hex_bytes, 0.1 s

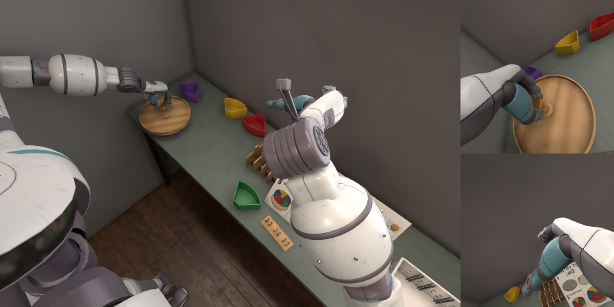R 165 438 463, -21 54 82, 97 -1 25, 119, tips 21 -14 152, 30 130 154, 6 130 154. L -336 899 912, -1 100 0, -60 0 -80, 24, tips 20 -34 153, 34 -77 155, 9 -79 154. Base. Camera 1024, -1 82 57, 100 1 0

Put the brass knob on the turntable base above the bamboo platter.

8008008008008008000008008008008008008008008008007FD8058018027F990CEC2800800800800800800800800800800800800
